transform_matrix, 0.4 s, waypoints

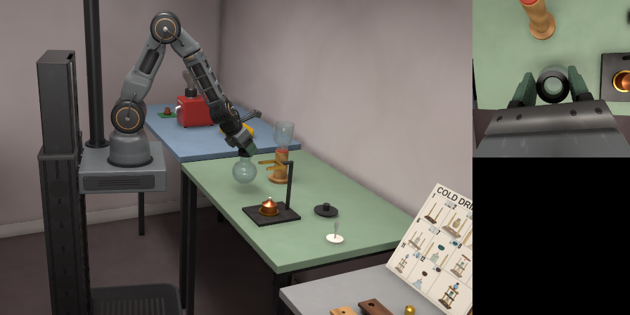R 481 15 946, 57 22 -79, 37 -93 0, 55. Base. Camera 76 -1723 1578, 19 92 -35, 98 -19 5
matrix: 0.735 0.368 0.569 0.481 0.294 -0.930 0.221 0.015 0.610 0.005 -0.792 0.946; gripper: 0.055
base: 0.000 0.000 0.000

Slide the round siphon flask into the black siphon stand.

matrix: 0.785 0.129 0.606 0.427 0.105 -0.992 0.075 -0.115 0.611 0.005 -0.792 0.986; gripper: 0.041
